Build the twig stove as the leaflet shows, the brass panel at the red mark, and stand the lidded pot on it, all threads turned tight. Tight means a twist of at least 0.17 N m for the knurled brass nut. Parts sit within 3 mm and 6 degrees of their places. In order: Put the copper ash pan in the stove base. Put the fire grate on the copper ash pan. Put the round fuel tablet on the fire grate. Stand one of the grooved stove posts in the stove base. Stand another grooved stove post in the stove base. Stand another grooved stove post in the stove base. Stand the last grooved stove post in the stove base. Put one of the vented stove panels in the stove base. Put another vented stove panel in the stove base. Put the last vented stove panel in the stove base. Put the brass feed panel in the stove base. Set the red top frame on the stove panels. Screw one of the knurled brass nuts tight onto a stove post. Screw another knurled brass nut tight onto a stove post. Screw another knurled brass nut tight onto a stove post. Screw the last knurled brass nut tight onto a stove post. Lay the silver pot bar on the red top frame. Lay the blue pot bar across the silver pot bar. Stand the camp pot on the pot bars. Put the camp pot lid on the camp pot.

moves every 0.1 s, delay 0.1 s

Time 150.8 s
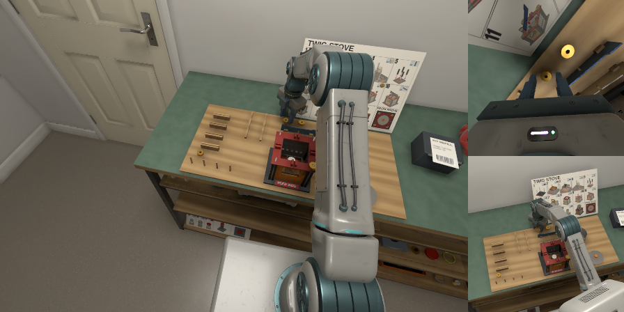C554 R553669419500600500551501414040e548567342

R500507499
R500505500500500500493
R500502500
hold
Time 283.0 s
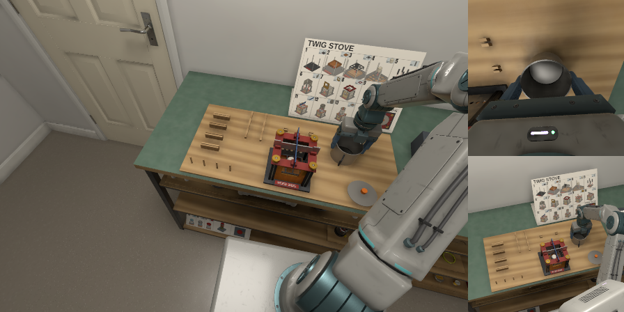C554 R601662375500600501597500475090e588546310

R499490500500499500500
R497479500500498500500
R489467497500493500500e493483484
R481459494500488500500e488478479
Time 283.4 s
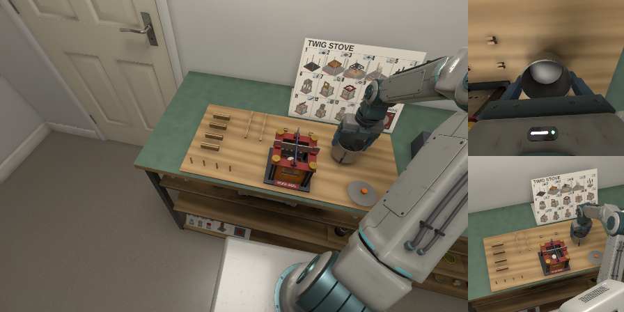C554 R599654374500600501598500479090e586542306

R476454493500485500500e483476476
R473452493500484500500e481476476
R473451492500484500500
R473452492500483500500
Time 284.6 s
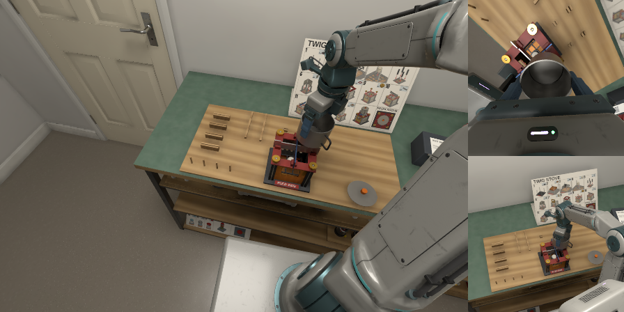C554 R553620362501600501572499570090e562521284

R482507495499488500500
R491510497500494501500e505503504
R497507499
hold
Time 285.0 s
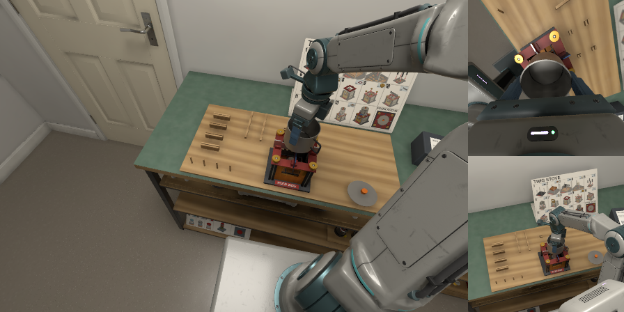C554 R548623360500600501563499578090e562522285

hold
R500500500
hold
R500503500
R500506500
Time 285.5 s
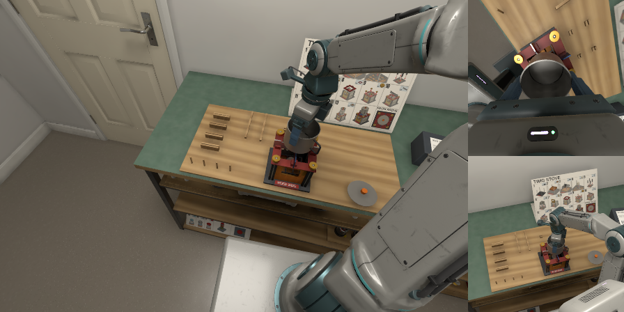C554 R548623360500600501563499578090e563522285

R500508500
R500506500
R499503500
hold
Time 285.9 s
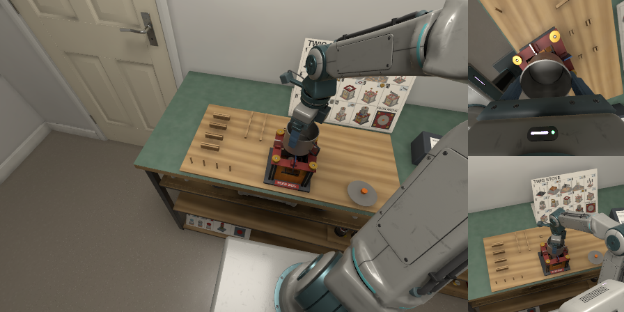C554 R548626360500600501563499578090e564523286

R500500500
hold
R501500500500500500516
hold
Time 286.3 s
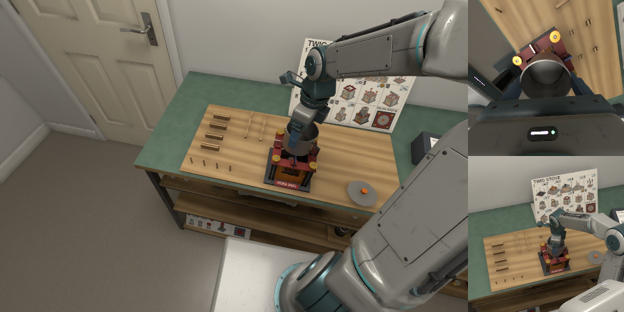C554 R548626360500600501563499578101e564523286

hold
hold
R500499500
R500491500
R500481500
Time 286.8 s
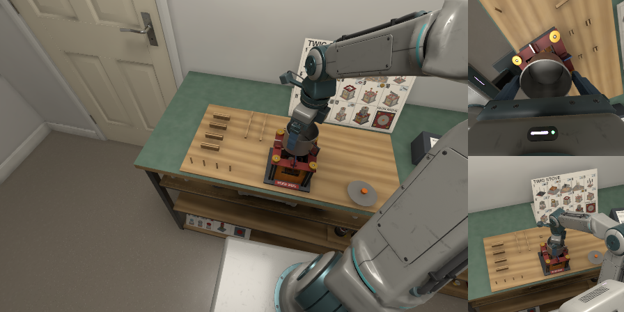C554 R548625360500600501563499578106e563522286

R500473499
R503470498
R513478494
R525489489
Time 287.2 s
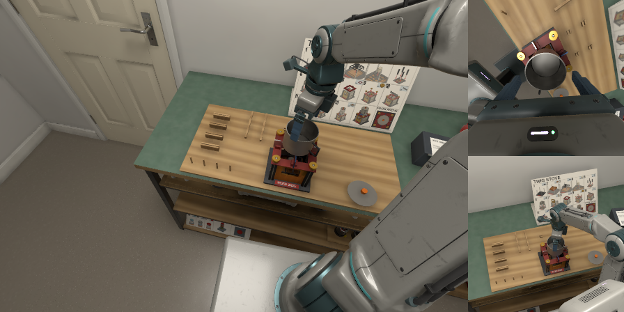C554 R550614359501600501563499578106e558520279

R538499484
R545505482500500500493
R546516481
R542525482500500500493
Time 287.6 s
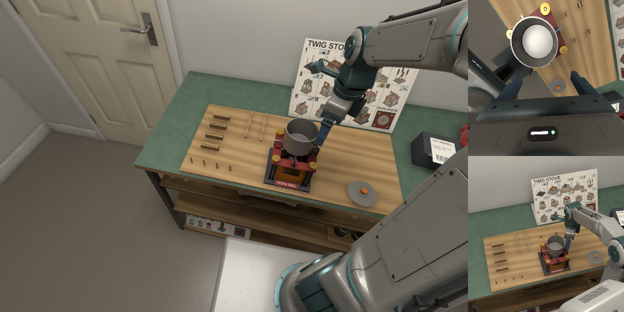C554 R567616352500600501563499578099e557518274

R538533484e524505502
R535537485500500499493
R534540486
R534540486500501499493
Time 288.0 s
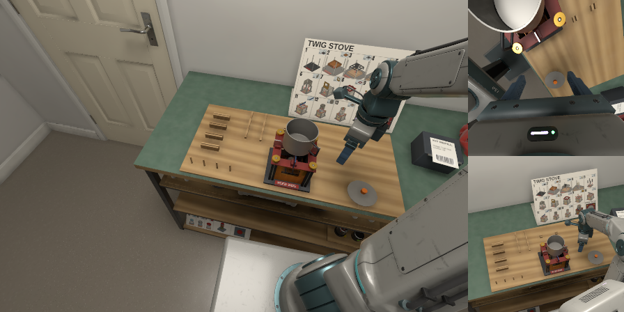C554 R582631345501600500563499578086e568521276

R534539486
R533539486500500500493
R533539486
R532538486500500500493
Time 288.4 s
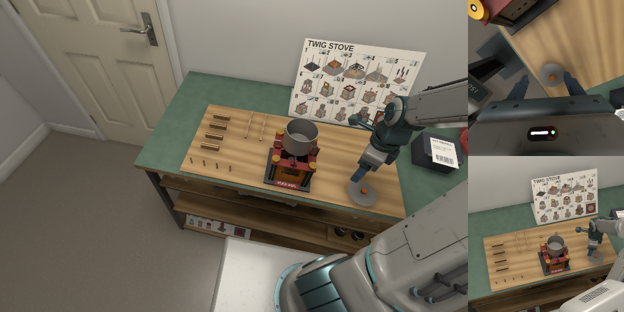C554 R597648340500600500563499578072e582527279

R527534488
R520529492500500499493
R511521496
R505515498500500499493
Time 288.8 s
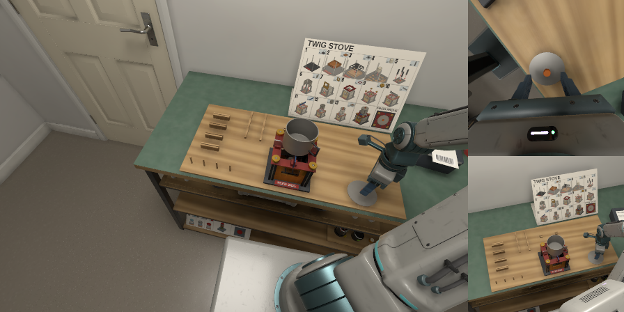C554 R605661336500600500563500577058e591534283

R501507499
R500502499500500500493
R500500500
R500500500500500500493
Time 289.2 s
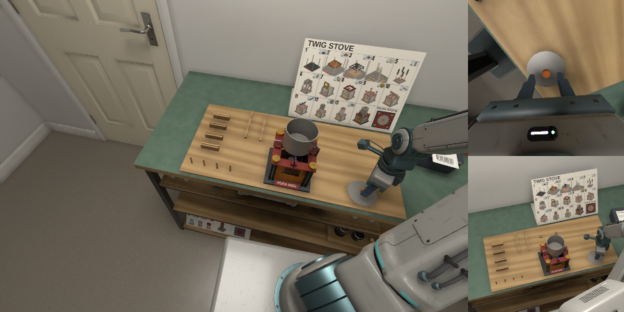C554 R606663336501600500563499577044e592535284

hold
R499502500
R500508500
R500512501
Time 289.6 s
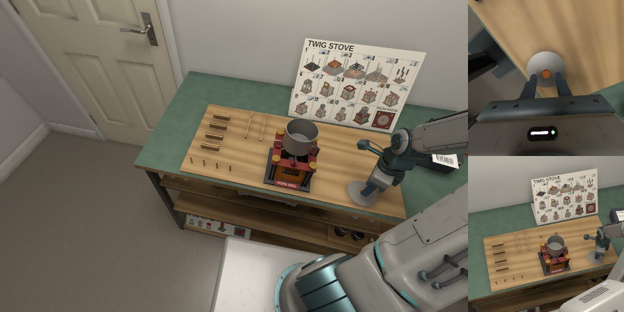C554 R606664336501600500563499578037e593535285

R500512501
R500509500
R500506499
R500504500
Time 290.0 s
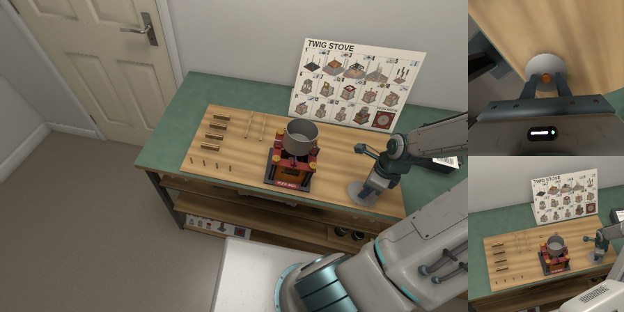C554 R606668336501600500563499578037e594537287

Re503502499
hold
hold
R501500500500500500493
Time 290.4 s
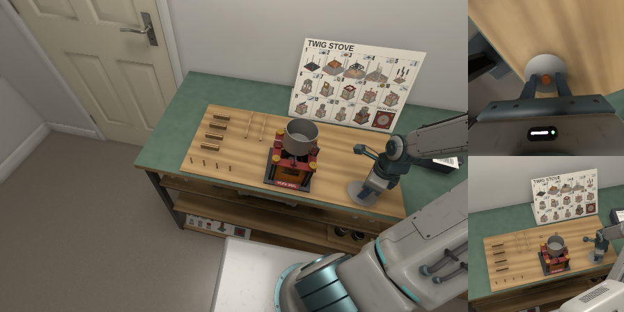C554 R606669336501600500563499577037e595538287

hold
R500500500500500500493
hold
R500500500500500500493
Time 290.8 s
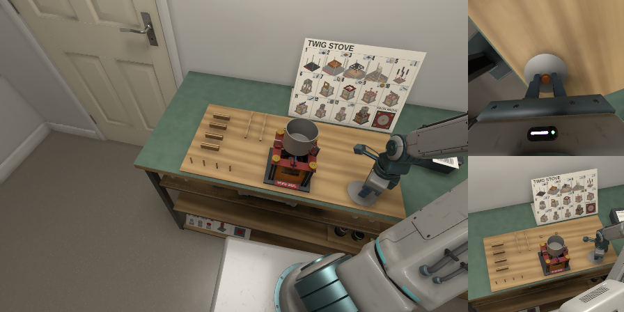C554 R606669336501600500563499578023e595538287

hold
R500500500500500500493
hold
R499496500500500500493
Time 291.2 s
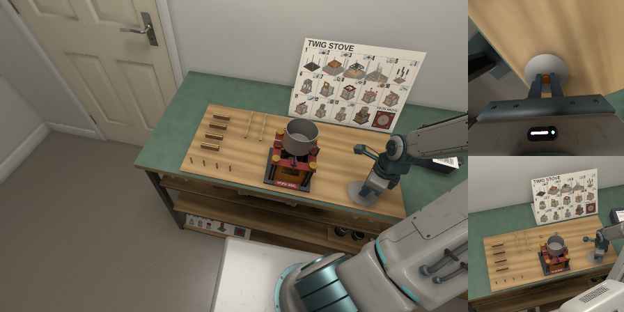C554 R606669336501600500563499578016e595538287

R499487500500500500504
R495475502
R486464506
R477457509
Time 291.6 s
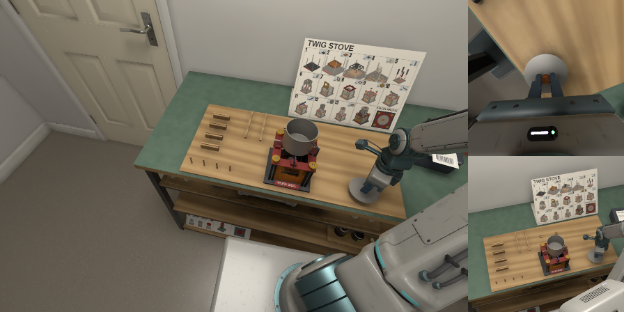C554 R603659337501600500563499577016e590533283

R473453511
R473452511
R473452511
R472453512
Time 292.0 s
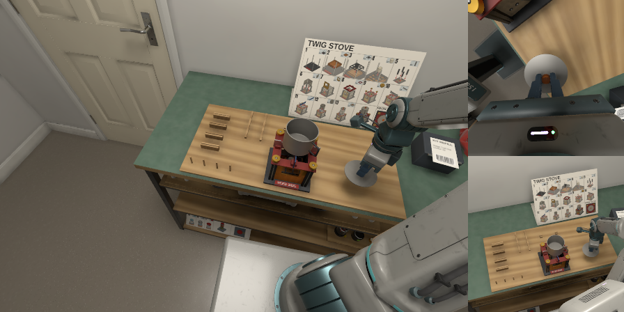C554 R592639341501600500563499578016e575524277

R472452512
R472453512
R472453512
R468458514
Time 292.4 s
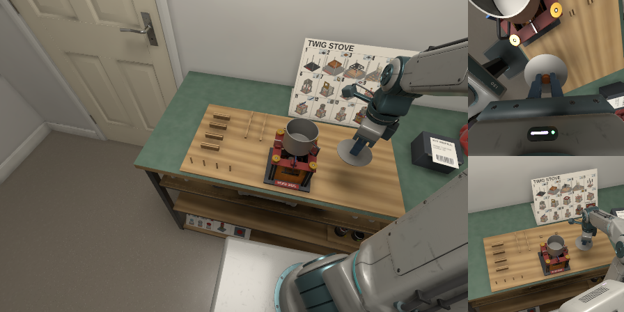C554 R580619346501600500563499578016e559518272

R461467517
R455478519
R452489521
R452498520e511504514
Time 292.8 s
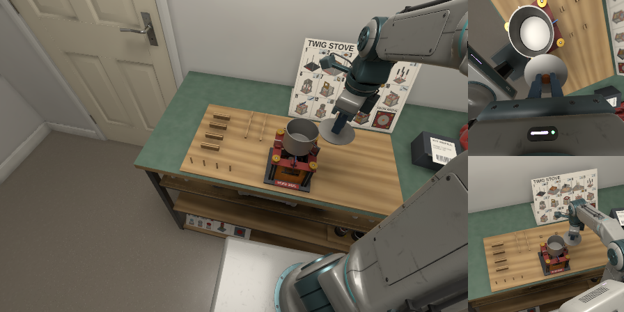C554 R562609354501600500563499578016e554518273

R458503518
R469506513
R483510508
R493510503
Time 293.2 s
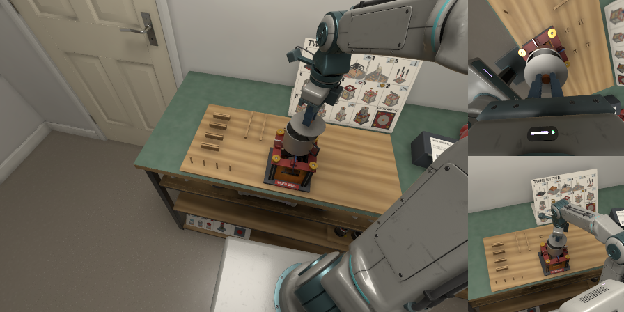C554 R548611360501600500563499578016e559520279

R499506501
hold
hold
R500503500
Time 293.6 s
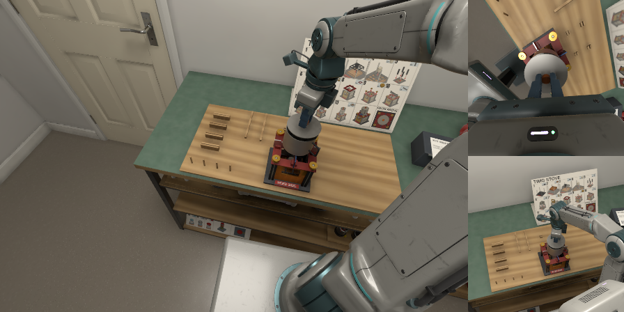C554 R548613360501600500563499577016e559520280

R500505499
R500506500
R500506500
R500506500
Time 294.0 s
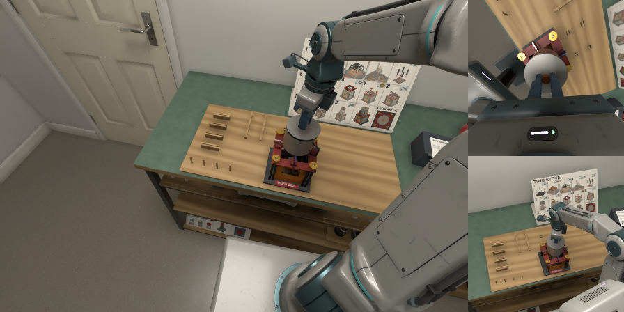C554 R548615360501600500563499578016e560520281

R500505500
R500503500
hold
hold
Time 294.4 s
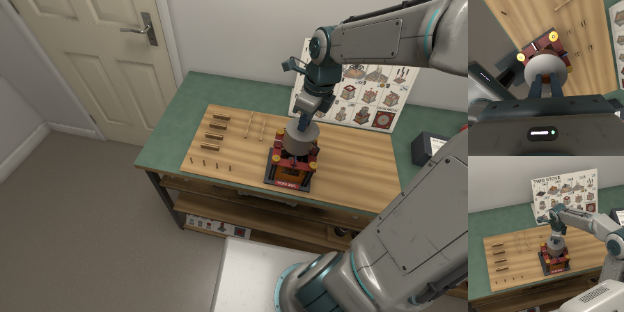C554 R548617360501600500563499577016e561521282

R500500500500500500516
hold
hold
hold
R500498500
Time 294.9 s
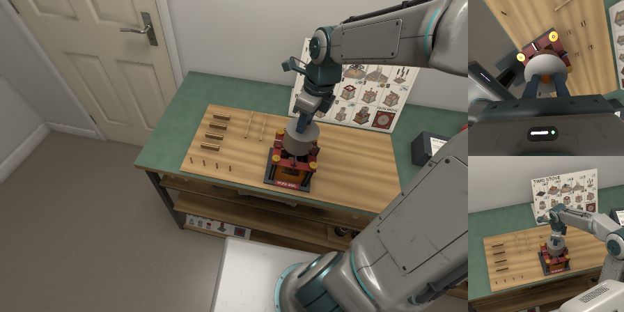C554 R548617360501600500563499577032e561521282

R500491500
R499481500
R494472504
R489469509
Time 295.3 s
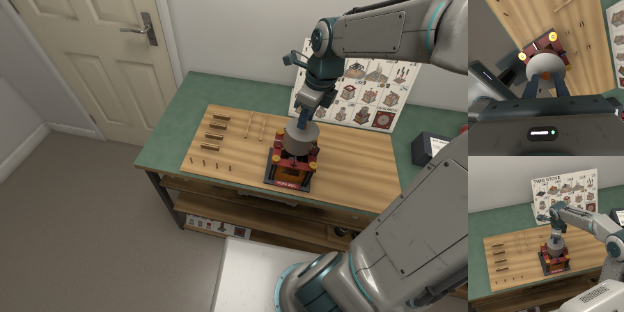C554 R547610361501600501563499577032e558520280

R483473514
R479479516
R482486514
R488492510
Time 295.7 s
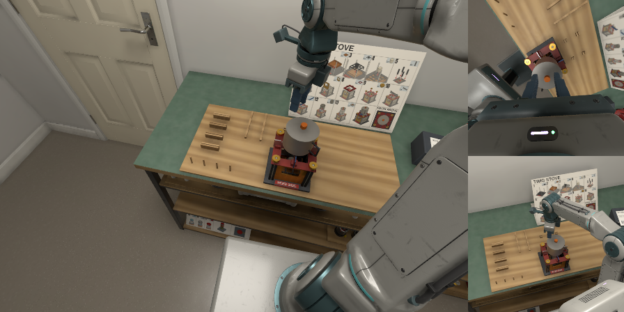C554 R539600367501600500563499577032e558521283

R495496505
hold
hold
hold
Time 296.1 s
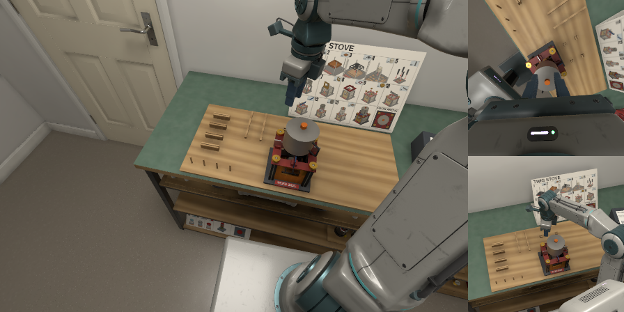C554 R538599368501600500563499577032e559521285

hold
hold
hold
hold
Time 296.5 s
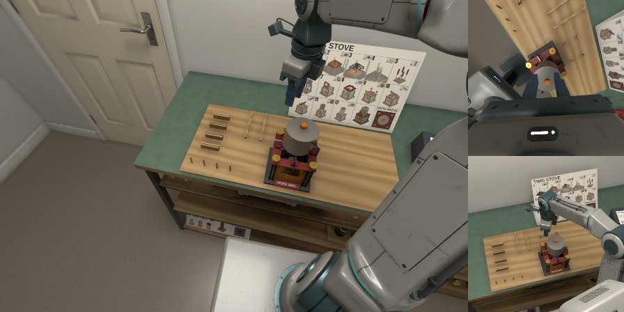C554 R538599368501600501563499577032e559521285

hold
hold
hold
hold
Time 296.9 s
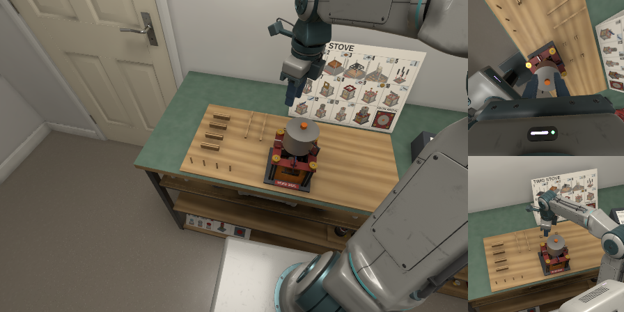C554 R538599368501600501563499577032e559521285

done
